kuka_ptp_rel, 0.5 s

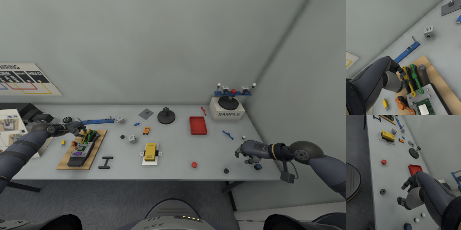R joints -43 66 25 127 82 -53 -32, 341 -329 144, 0 0 -100, 65 76 0, 13, tips 15 27 124, 15 67 125, 6 43 74, -10 40 66, -22 39 59. L joints 11 62 -16 73 70 -42 -9, 527 561 69, 2 0 -100, -100 -2 -2, 3, tips 15 -34 124, 16 -61 125, 7 -45 63, -10 -42 56, -22 -42 51. Torso joints 799. Base. Head 0 48. Camera 129 0 689, 67 0 -74, 0 -100 0

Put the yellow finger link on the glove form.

R: GRIP(13.1)
L: PTP_REL {A1 0.07, A2 -0.60, A3 -0.22, A4 -0.76, A5 -0.02, A6 0.48, A7 -0.63}
L: GRIP(0.0)
